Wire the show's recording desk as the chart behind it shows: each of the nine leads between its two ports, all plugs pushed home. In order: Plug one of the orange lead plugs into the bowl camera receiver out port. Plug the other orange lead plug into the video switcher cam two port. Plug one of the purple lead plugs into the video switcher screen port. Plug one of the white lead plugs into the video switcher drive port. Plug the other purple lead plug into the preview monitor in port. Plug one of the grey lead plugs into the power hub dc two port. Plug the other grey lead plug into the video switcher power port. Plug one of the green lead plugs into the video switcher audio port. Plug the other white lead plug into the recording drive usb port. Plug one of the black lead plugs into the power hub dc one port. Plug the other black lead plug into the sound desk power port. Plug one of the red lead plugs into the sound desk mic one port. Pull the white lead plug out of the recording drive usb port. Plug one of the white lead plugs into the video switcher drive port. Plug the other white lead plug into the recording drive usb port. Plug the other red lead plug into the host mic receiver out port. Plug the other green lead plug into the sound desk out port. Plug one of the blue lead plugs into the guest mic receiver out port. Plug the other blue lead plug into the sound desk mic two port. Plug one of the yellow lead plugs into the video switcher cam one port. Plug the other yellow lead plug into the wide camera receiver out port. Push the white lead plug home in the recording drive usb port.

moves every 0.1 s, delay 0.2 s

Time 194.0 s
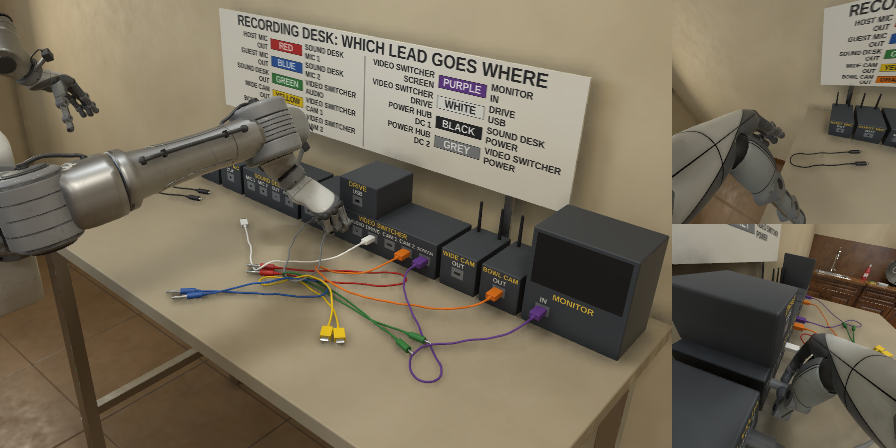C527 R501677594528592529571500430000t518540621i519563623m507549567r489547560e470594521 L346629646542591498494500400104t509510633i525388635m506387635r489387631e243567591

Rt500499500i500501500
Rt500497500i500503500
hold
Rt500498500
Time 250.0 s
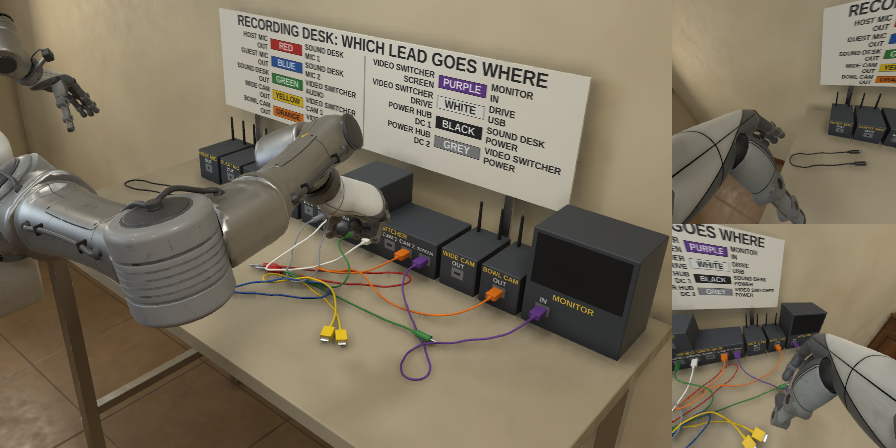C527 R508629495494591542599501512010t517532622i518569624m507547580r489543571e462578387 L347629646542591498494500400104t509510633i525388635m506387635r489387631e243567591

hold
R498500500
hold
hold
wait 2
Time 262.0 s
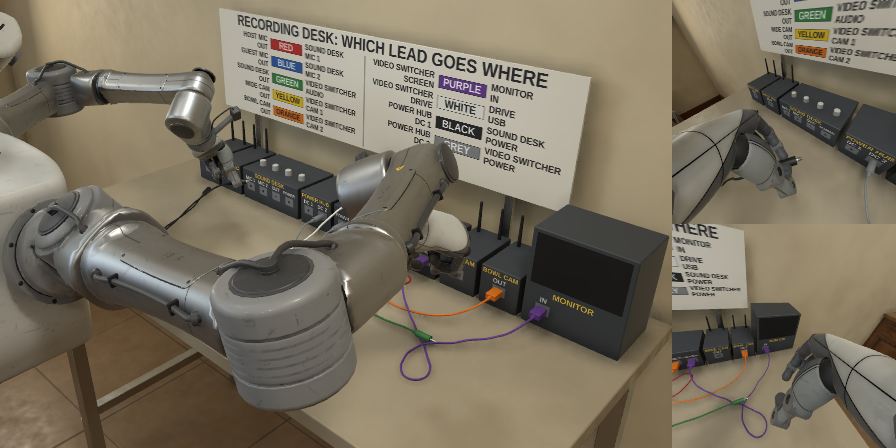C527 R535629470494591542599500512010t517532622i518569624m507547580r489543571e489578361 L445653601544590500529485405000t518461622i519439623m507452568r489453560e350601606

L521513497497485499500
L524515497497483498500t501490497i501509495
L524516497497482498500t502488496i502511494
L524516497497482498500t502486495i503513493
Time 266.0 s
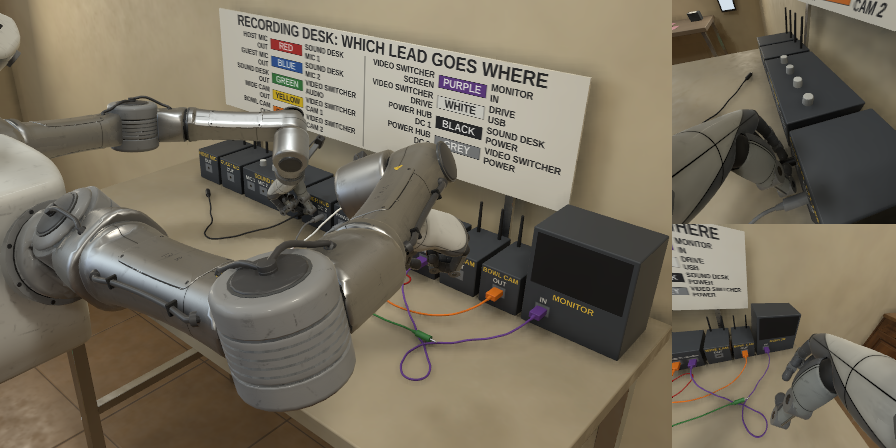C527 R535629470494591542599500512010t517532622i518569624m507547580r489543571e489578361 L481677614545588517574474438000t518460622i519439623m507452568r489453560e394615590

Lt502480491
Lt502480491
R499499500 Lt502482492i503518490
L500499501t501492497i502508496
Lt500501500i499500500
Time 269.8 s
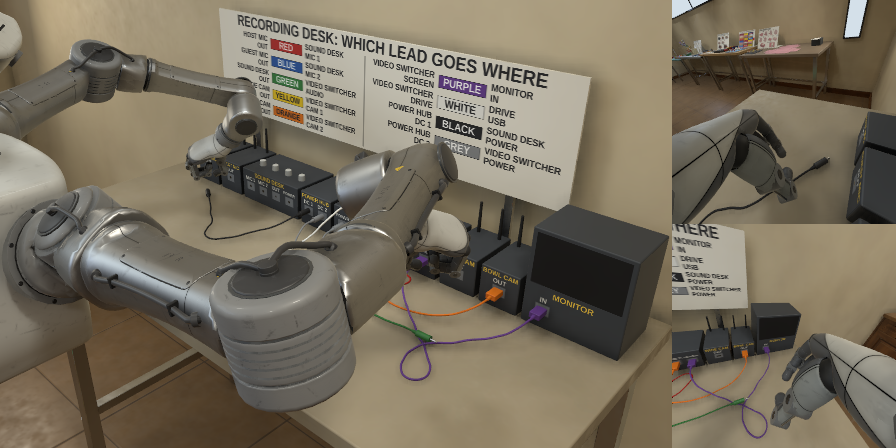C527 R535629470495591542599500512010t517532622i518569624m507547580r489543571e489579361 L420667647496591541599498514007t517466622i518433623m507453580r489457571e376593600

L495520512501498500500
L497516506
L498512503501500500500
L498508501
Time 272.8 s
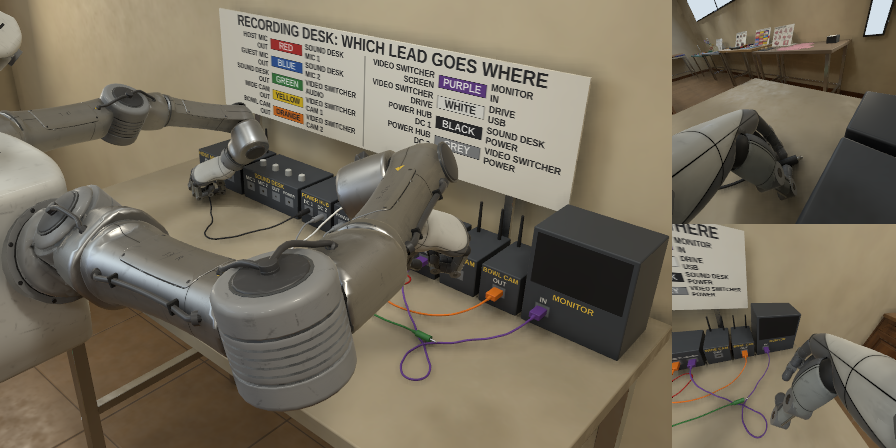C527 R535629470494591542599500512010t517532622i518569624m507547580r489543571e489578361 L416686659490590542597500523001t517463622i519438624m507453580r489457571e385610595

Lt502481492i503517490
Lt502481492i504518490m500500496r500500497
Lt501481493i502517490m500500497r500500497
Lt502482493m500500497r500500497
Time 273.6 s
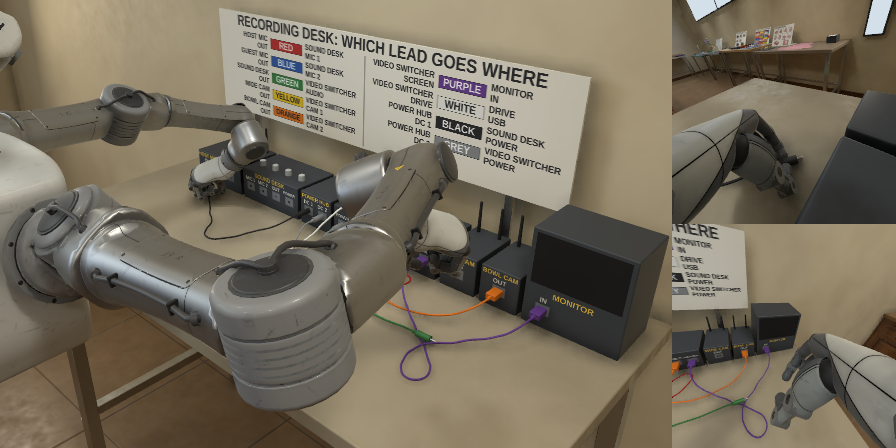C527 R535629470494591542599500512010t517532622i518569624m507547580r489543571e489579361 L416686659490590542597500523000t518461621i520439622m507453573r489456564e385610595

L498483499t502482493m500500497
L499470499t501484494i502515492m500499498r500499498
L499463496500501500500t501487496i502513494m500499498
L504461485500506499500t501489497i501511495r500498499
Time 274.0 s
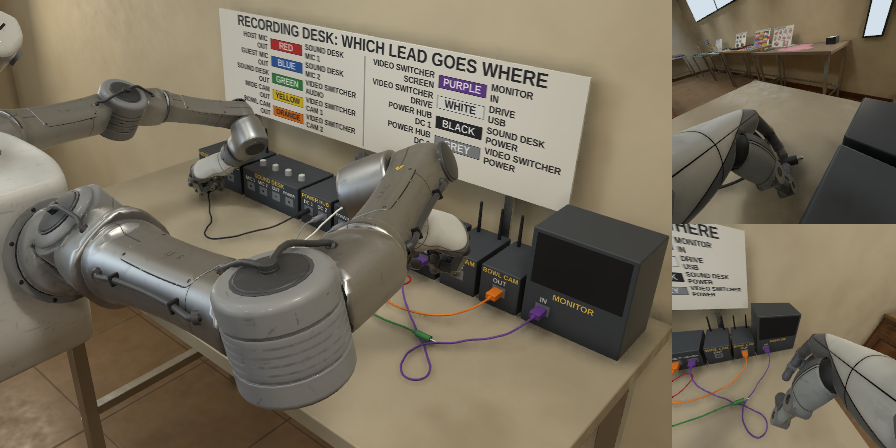C527 R535629470494591542599500512010t517532622i518569624m507547580r489543571e489579361 L416680659490590542597500523000t518461621i521439622m507453569r489455561e383606596

L508465472499512500500t501487495i499513493m500499499
L512471462499516500500t502484494i501515492
L514475457499519500500t502482492i502517490
L515478455499520500500t502481492
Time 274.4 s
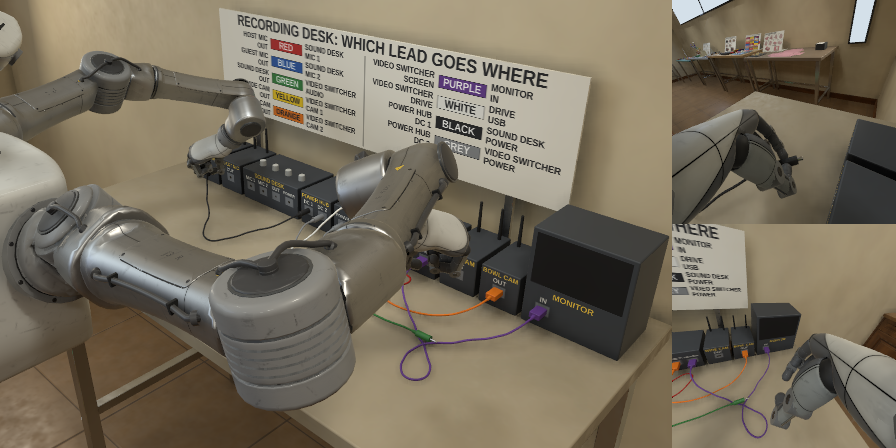C527 R535629470494591542599500512010t517532622i518569624m507547580r489543571e489579361 L420666649497590543600499508000t518461622i521439623m507451568r489453560e375591600

L516479455499520501500t503480491i498518489
L518483457499520501500t503480491
L520487460499520500500
L524495465499520500500
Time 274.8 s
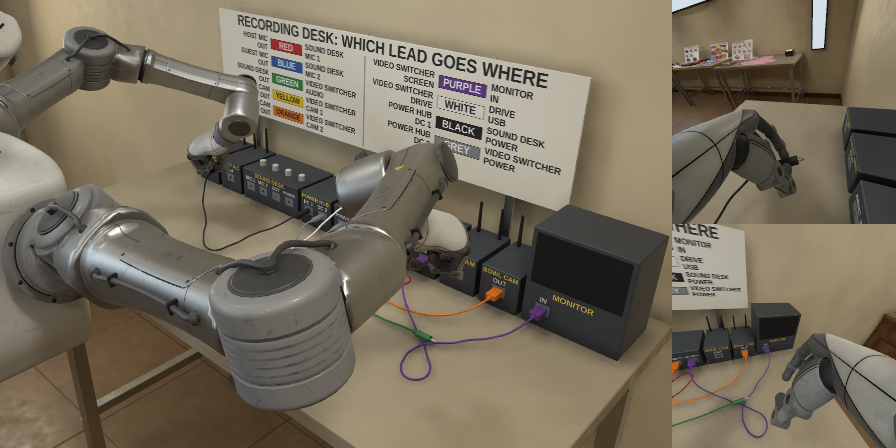C527 R535629470494591542599500512010t517532622i518569624m507547580r489543571e489579361 L427657631509590542598500479000t518461622i520439623m507451567r489453560e371580599

L528503469499520500500
L533512474500520500500
L537518478500520500500t502482493i503516492
L538524483500519500500t502485494i502514493
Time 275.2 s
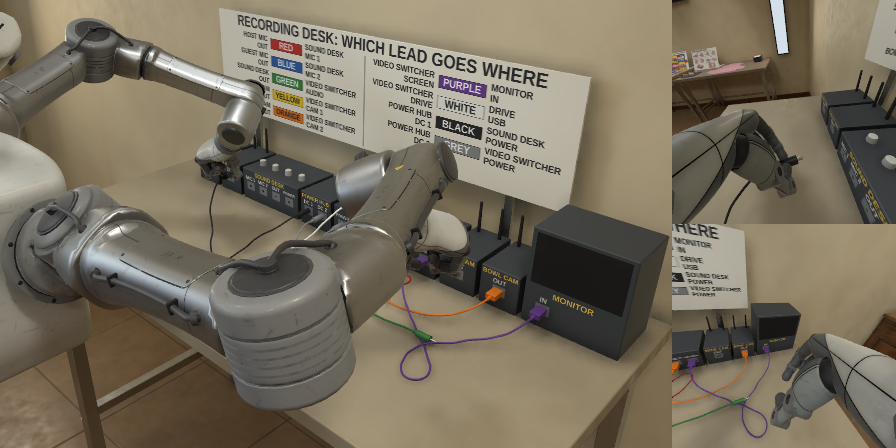C527 R535629470494591542599500512010t517532622i518569624m507547580r489543571e489578361 L440658618521590538588500452000t518461622i519439623m507451567r489453560e377578597

L537526488500517500500t503483493i503516492
L532528500500512499500t503481492i504518490
L526527511500506499500t503480491i504519489
L518522516t503480491
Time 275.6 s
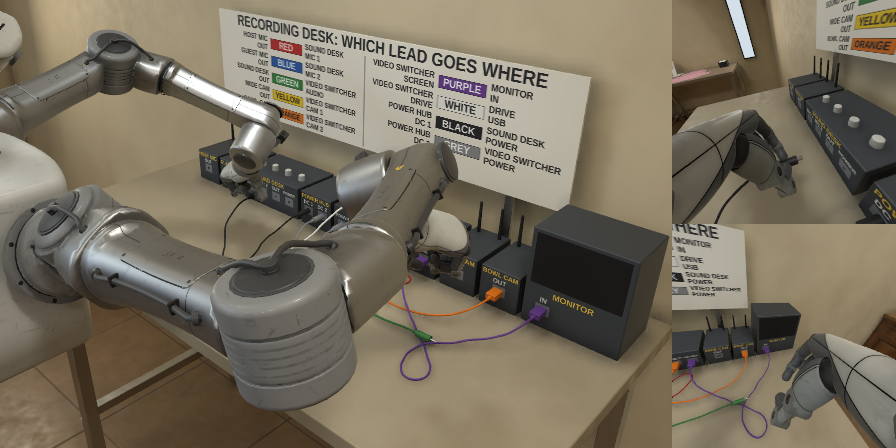C527 R535629470494591542599500512010t517532622i518569624m507547580r489543571e489578361 L456669613528591532574501433000t518461622i519439623m507451567r489453560e387585593

L513515515500501499500t503480491
L508509512t503480491
L506505509t503480491
L503502506t502482493i503517491
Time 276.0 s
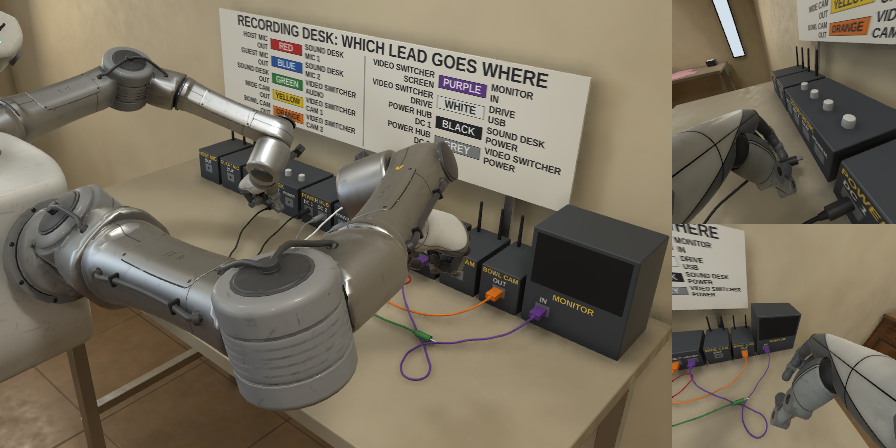C527 R535629470494591542599500512010t517532622i518569624m507547580r489543571e489579361 L463676619529591531573500431000t518461622i519439623m507451567r489453560e392591591

L501501503t502488495i502511494
L500500502t501491497i501508496
hold
hold
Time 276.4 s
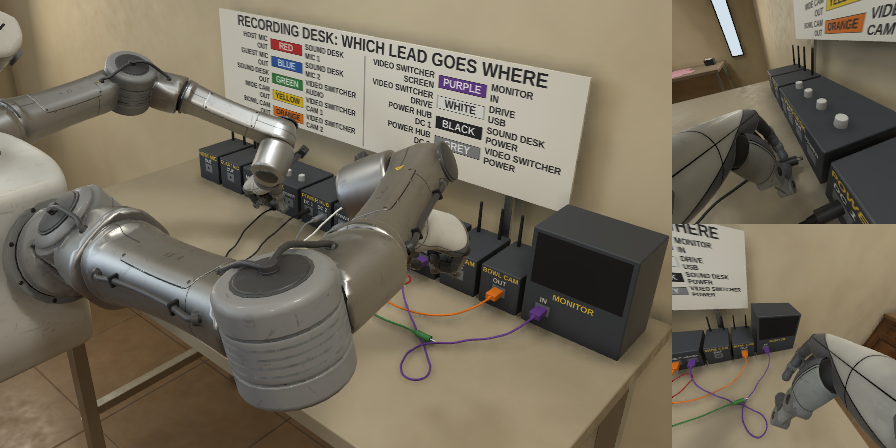C527 R535629470494591542599500512010t517532622i518569624m507547580r489543571e489579361 L464677621529591531573500431000t518461622i519439623m507451567r489453560e393593591

hold
L500499502500498500500
L503499504499496501500
L505500506499496501500
L505499507
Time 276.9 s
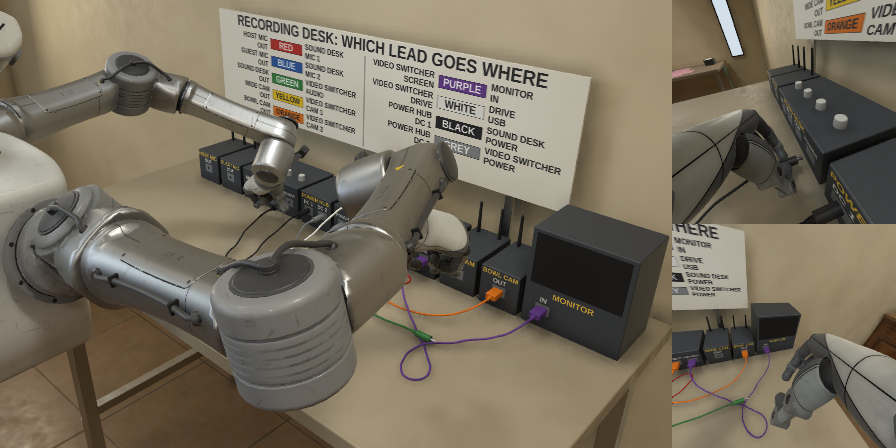C527 R535629470494591542599500512010t517532622i518569624m507547580r489543571e489579361 L465677621528591531574500433000t518461622i519439623m507451567r489453560e395593590

L504499506t501489496i502511495
L502499503t501491497i502509496
L500499502t501490496i502510495
Lt501488495i502512494
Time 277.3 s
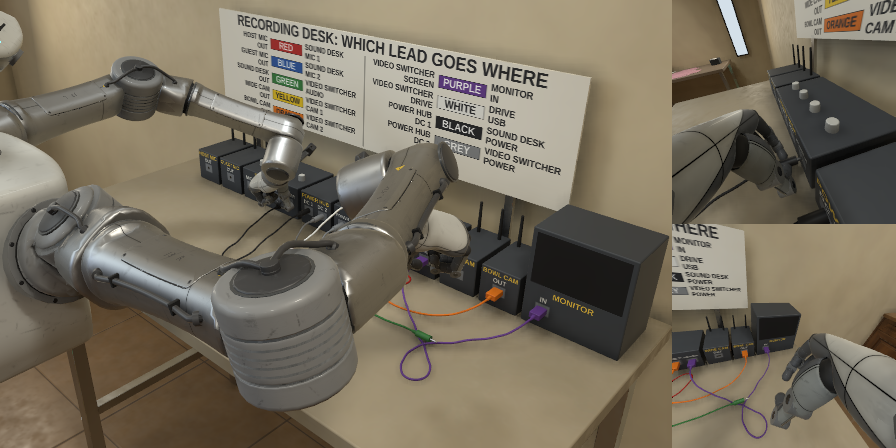C527 R535629470494591542599500512010t517532622i518569624m507547580r489543571e489579361 L467677624527591531576500435000t518461622i519439623m507451567r489453560e397595589

Lt502486494i503514492
Lt502484493i503516491
L500499502t502481492i503519489
L503499503t502481492i500519489
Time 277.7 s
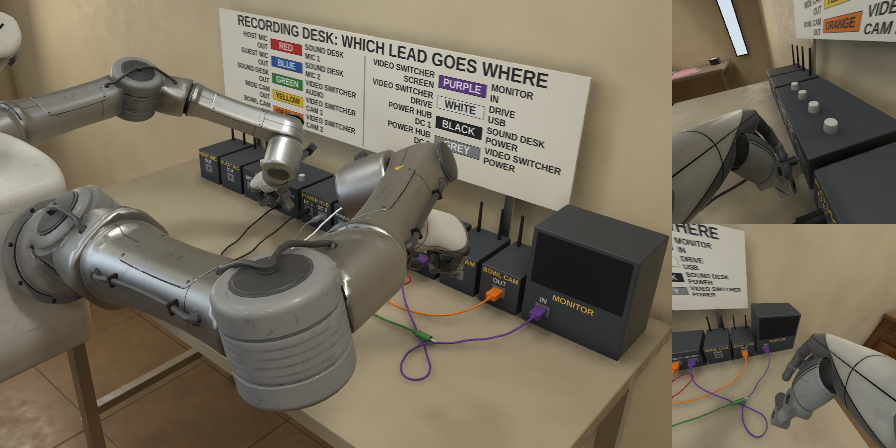C527 R535629470494591542599500512010t517532622i518569624m507547580r489543571e489578361 L467677624527591531576500435000t518460621i521439623m507451567r489453560e396595589

L505499505t503480492
L505499506t503480491
L503499506t503480491i504518490
L502500505t503480491
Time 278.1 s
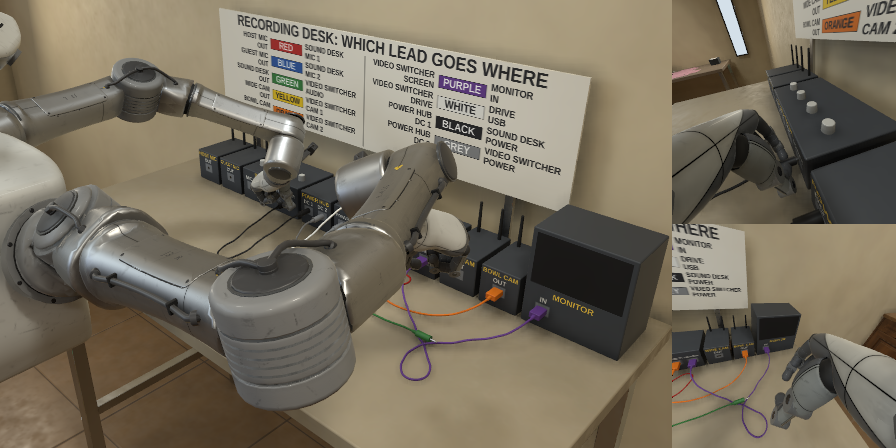C527 R535629469494591542599500512010t517532622i518569624m507547580r489543571e489578361 L468677625527591531576500435000t518461622i519440623m507451567r489453560e398596588

Lt503480491
L500499502t503480491
Lt503480491
L499500501t503480491
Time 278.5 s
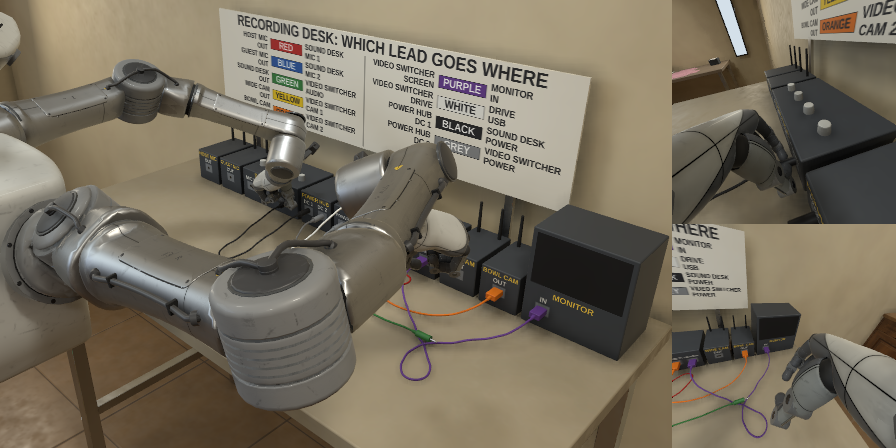C527 R535629470495591542599500512010t517532622i518569624m507547580r489543571e489578361 L469677625527591531576500435000t518461622i519440623m507451567r489453560e398596588

Lt503480491
Lt503480491
Lt503480491
L500499502t503480491
L501499503t503480491
L502499504t503480491
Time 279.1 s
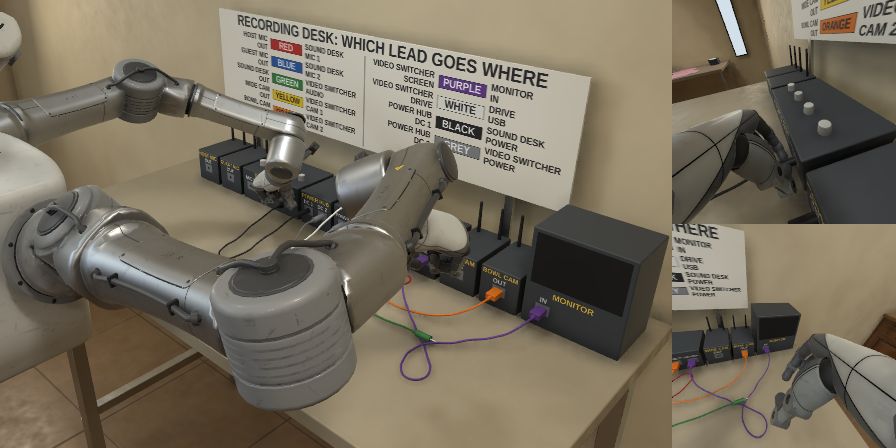C527 R535629470494591542599500512010t517532622i518569624m507547580r489543571e489578361 L469677625527591531576500435000t518461622i519440623m507451567r489453560e398596588

L503499504t503479491
L503499505t503479491
Lt503480491
Lt503480491
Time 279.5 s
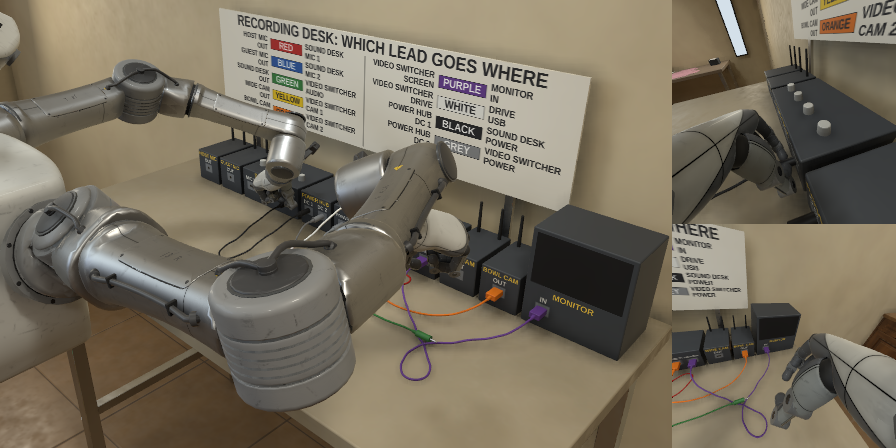C527 R535629470495591542599500512010t517532622i518569624m507547580r489543571e489578361 L469677625527591531576500435000t518461622i519440623m507451567r489453560e398596588

L502500503t503480491
L501500502t503479491
Lt503480491
Lt503480491
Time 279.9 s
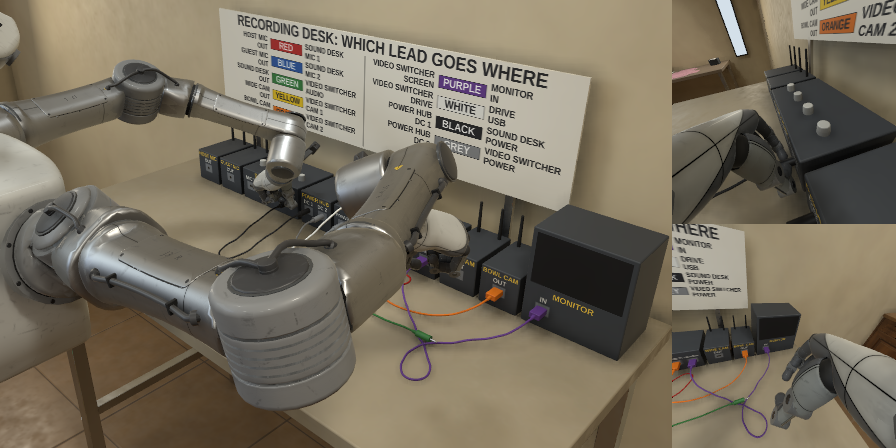C527 R535629470494591542599500512010t517532622i518569624m507547580r489543571e489578361 L469677625527591531576500435000t518461622i519440623m507451567r489453560e398596588

Lt503480491
Lt503480491
Lt503480491
L502499504t503480491
L503499505t502480491
L504499505t502479491
L504499506t502480491
Lt502480491i504519489
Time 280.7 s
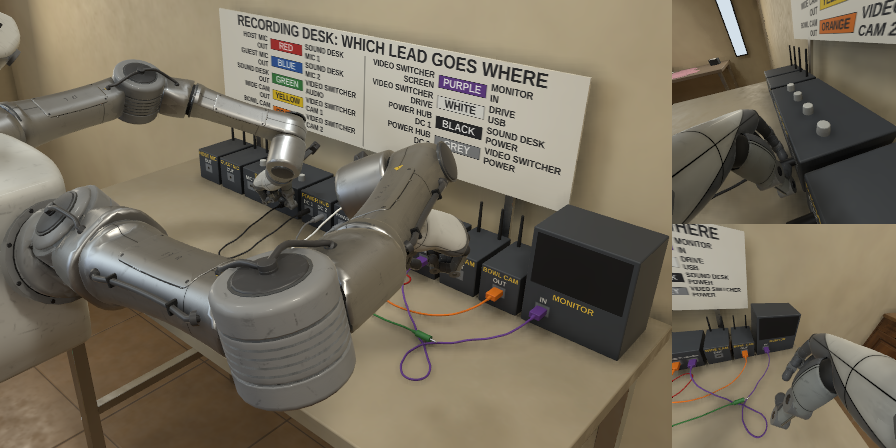C527 R535629469495591542599500512010t517532622i518569624m507547580r489543571e489578361 L469677626527591531576500435000t518461622i519440623m507451567r489453560e398596587

Lt502480491
L502499503t502480491
L501499502t502480491
Lt502480491
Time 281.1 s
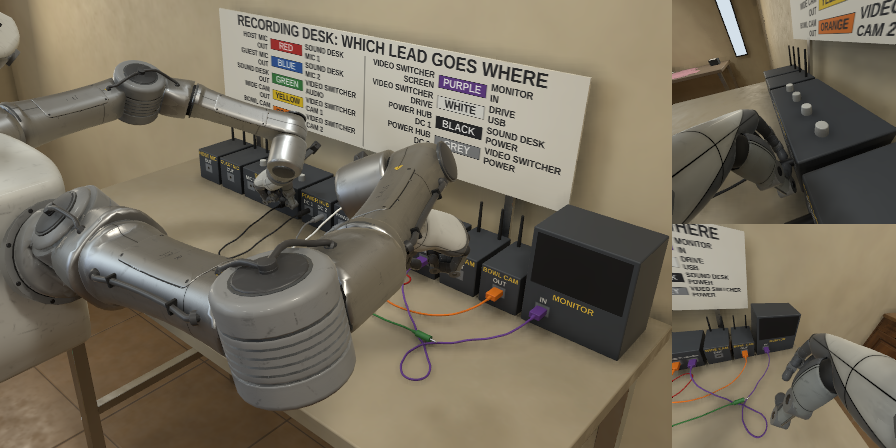C527 R535629470495591542599500512010t517532622i518569624m507547580r489543571e489578361 L469677626527591531576500435000t518461622i519440623m507451567r489453560e398596587

Lt502480491
Lt502480491
Lt502480491
Lt501485494i503514492
L499499501t500495498i501505498
L498499500t500501500i499500500
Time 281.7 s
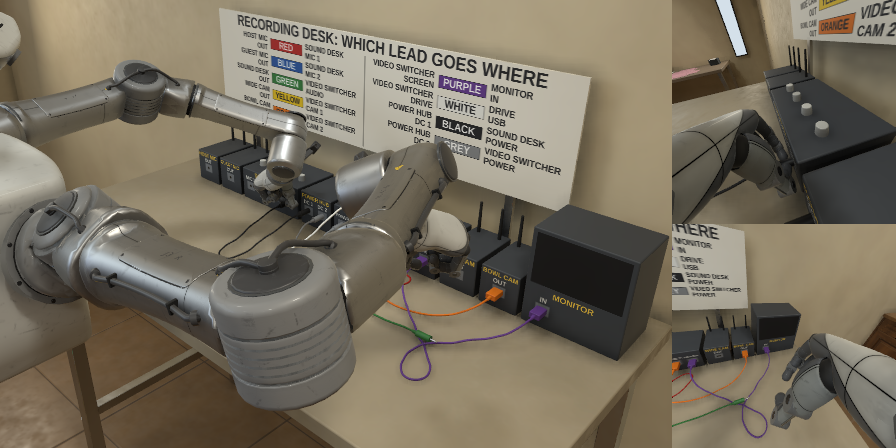C527 R535629470495591542599500512010t517532622i518569624m507547580r489543571e489578361 L469677626527591531576500435000t518461622i520439623m507451567r489453560e398596587

Li499499500
L498500499t500501500
L495500496t500501500i500499500
L493500494t499503500i499497500
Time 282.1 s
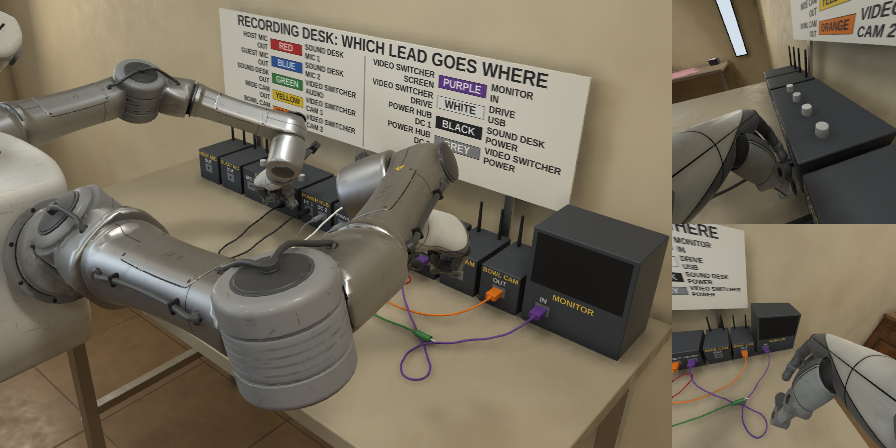C527 R535629470494591542599500512010t517532622i518569624m507547580r489543571e489578361 L469677626527591531576500435001t518463622i519438623m507451567r489453560e398596588

L494499495t499503500i499496500
hold
Lm500501503r500501503
Li500499500m500501506r500501505
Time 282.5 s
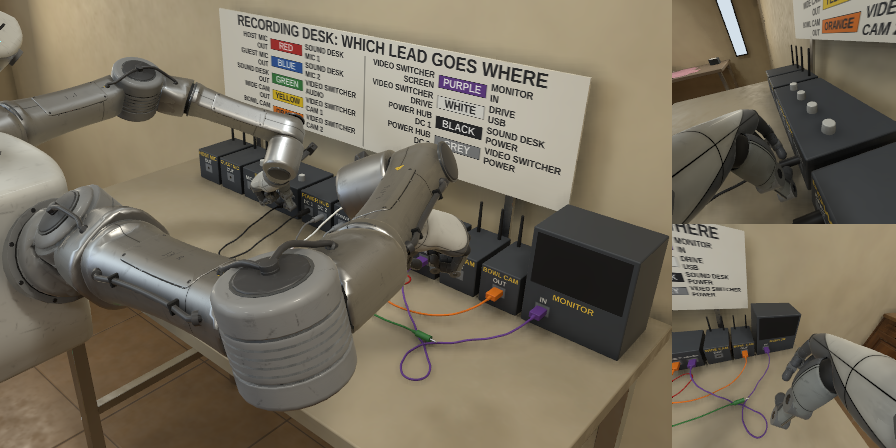C527 R535629470494591542599500512010t517532622i518569624m507547580r489543571e489579361 L468677624527591531576500435006t517466622i518434623m507451567r489453560e397595589

Lm500501506r500501506
Lm500500507r500501506
Lt500498500i500501501m499500507r500502507
Lt501495500i500504501
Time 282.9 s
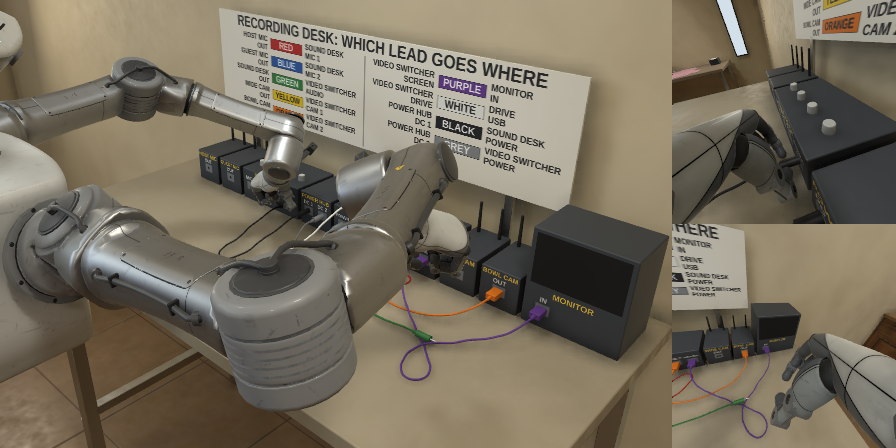C527 R535629470494591542599500512010t517532622i518569624m507547580r489543571e489579361 L468677624527591531576500435007t517466622i518433623m507453575r489455567e397595589

hold
Lt501495500i501506500
Lt500501500i501506500m500500501
Lt500499500i500502499
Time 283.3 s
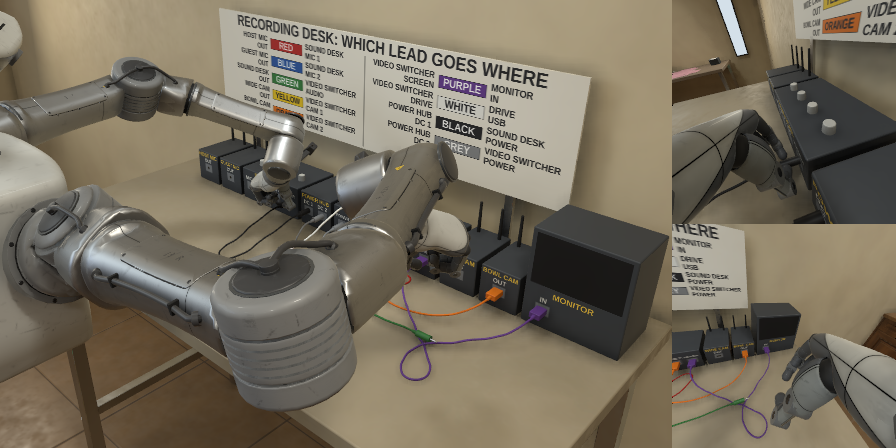C527 R535629470494591542599500512010t517532622i518569624m507547580r489543571e489579361 L468677624527591531576500435001t518462622i519436625m506453579r489456572e397595589

Lt501491497i501508495m500500499r500500498
Lt502482493i503515491m500500497r500500497
Lt503477490i504519488m500500496r500500497
Lt502479491r500500497
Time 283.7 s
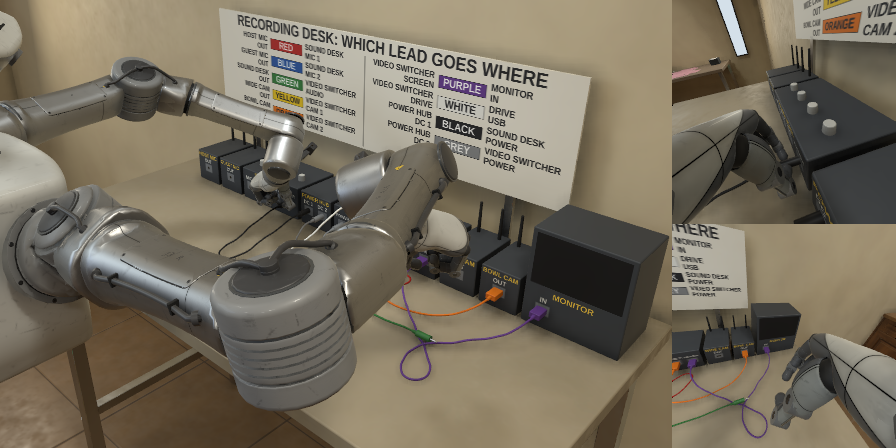C527 R535629470494591542599500512010t517532622i518569624m507547580r489543571e489578361 L468677624527591531576500435000t518461622i520439623m507453578r489456570e397595589

Lt502479491i502519489m500500497r500500497
Lt502479490m500500497r500500497
Lt502479490i503519489m500500497r500500497
Lt503479490m500500497r500499497
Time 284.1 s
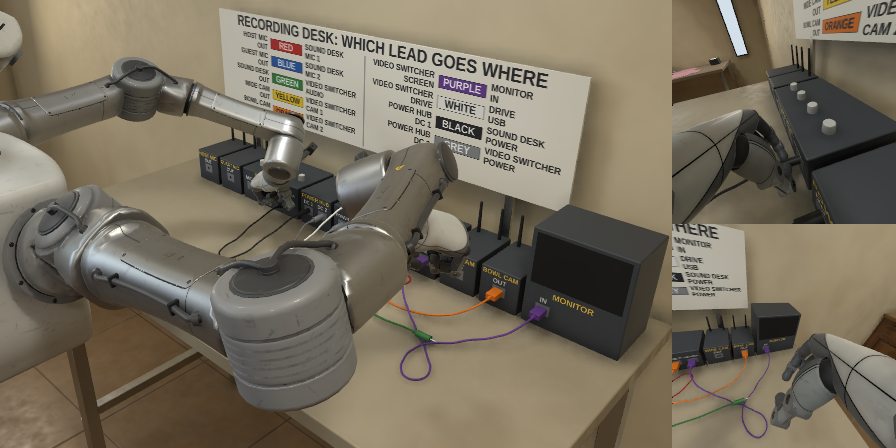C527 R535629470494591542599500512010t517532622i518569624m507547580r489543571e489579361 L468677624527591531576500435000t518460622i520439623m507453574r489456566e397595589

L501499502t503479490m500500497r500499497
L502499504t503479490m500500497r500499497
L503499505t503479490m500499497
L503499505t503479490r500499498
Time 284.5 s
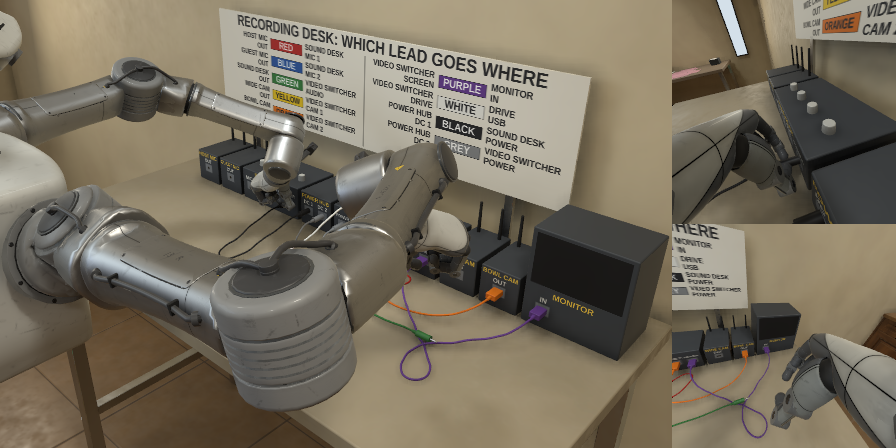C527 R535629470495591542599500512010t517532622i518569624m507547580r489543571e489578361 L468677624527591531576500435000t518460622i520439623m507453570r489455562e397595588

Lt503479490m500499498
Lt503479490r499499499
L501500504t503478490
L501500503t503478490
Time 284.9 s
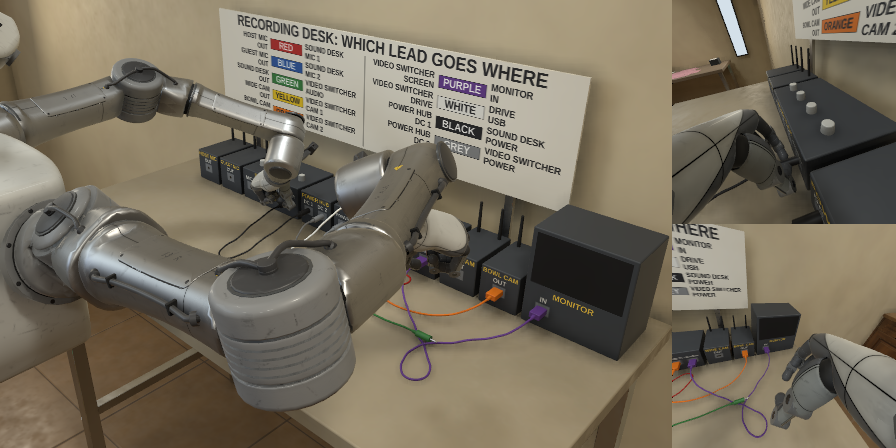C527 R535629470494591542599500512010t517532622i518569624m507547580r489543571e489578361 L468677624527591531576500435000t518460622i520439623m507452568r489454560e397596588

Lt503478490
L501499503t503478490i503519490
Lt503478490
Lt503478490
Lt502483493i502514493
Lt501494498i501505498
L500500502t500501500i501500500
L500500502i500499500
Lt500501500i500499500
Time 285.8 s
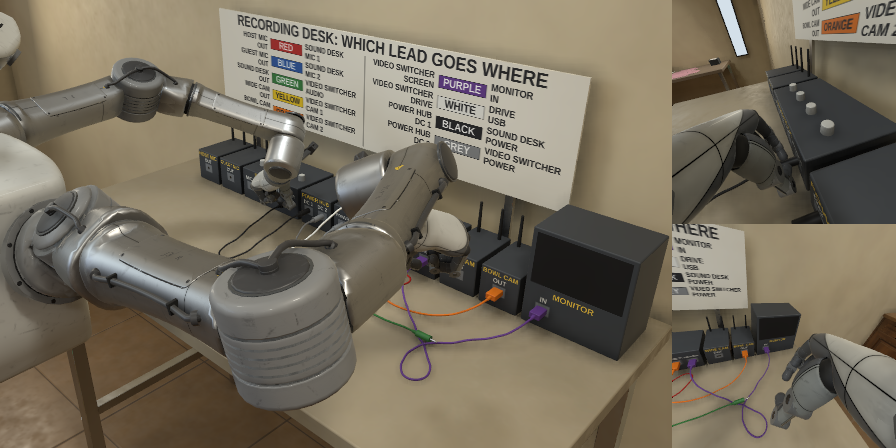C527 R535629470494591542599500512010t517532622i518569624m507547580r489543571e489578361 L468677625527591532576500435000t518461623i519439623m507452567r488454560e397595588

Li500499500
Lt500503500i500497500
Lt499504500i499495500
Lt499505500
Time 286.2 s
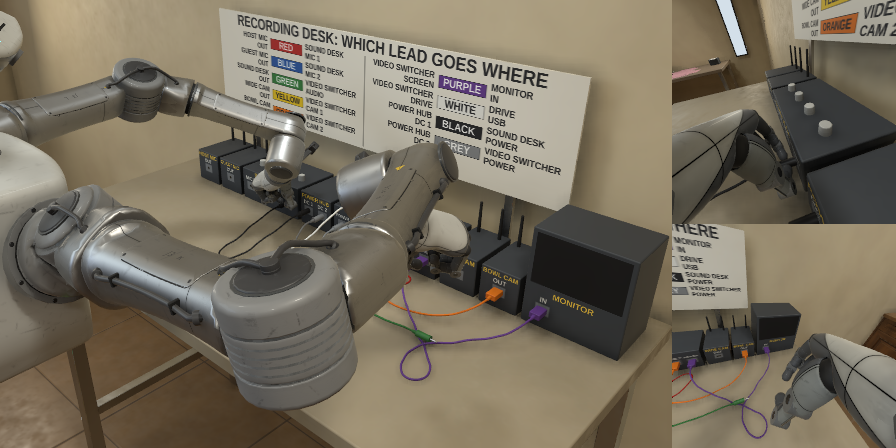C527 R535629470494591542599500512010t517532622i518569624m507547580r489543571e489578361 L469677625527591531576500435003t517463623i519437623m507452567r488454560e397595588

Lt500502500m500501504r500501503
Lm500501506r501502506
Lt500499500m500500507r501503507
L498499499m500500507r501501507
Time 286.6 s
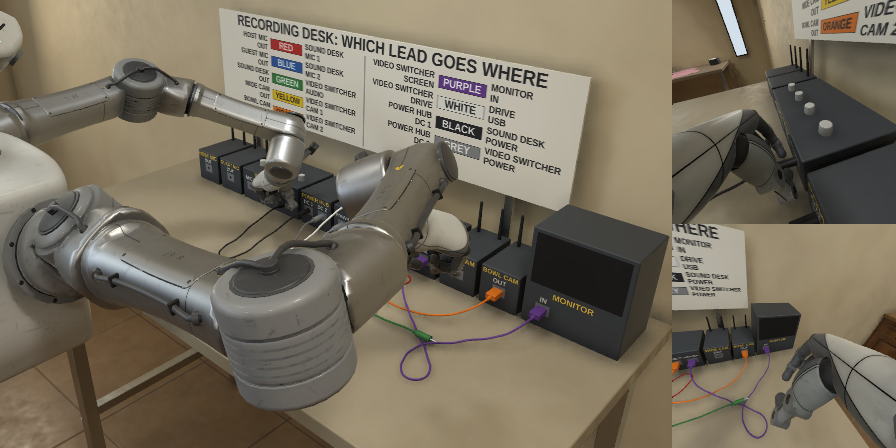C527 R535629470494591542599500512010t517532622i518569624m507547580r489543571e489579361 L468677625527591531576500435008t517467623i518433624m507453571r489455563e397595588

Lm500500502
L498498499m500500502r500500503
L496491498m500500502
L494483495m500501504
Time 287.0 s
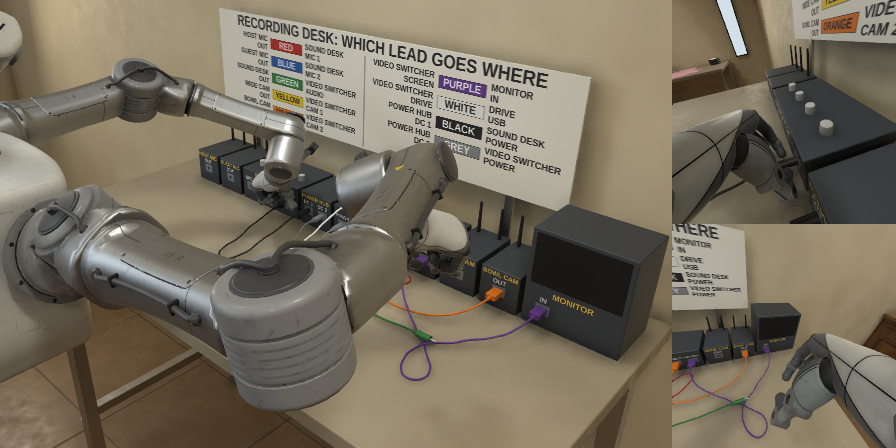C527 R535629470494591542599500512010t517532622i518569624m507547580r489543571e489579361 L468677625527591531576500435007t517466623i518432624m507453576r490456570e397595588

L488476488500499500500m500500502r500500501
L482474479500497500500m500500502
L478476469500490500500
L476481460499483500500
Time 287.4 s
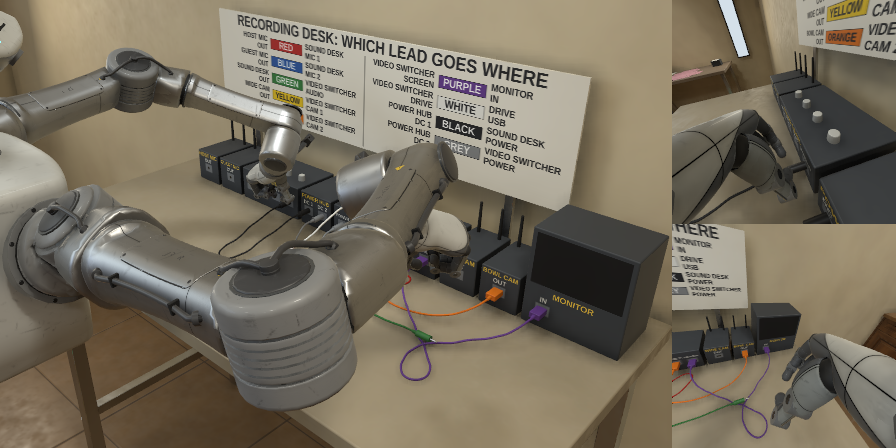C527 R535629470494591542599500512010t517532622i518569624m507547580r489543571e489579361 L464669620527591532577500436007t517466623i518432624m507453579r490457571e393588590

L476485454499478500500e509493493
L476488452500475501500e516489487
L476489451500473501500e520482482
L476488450499473501500e519477480
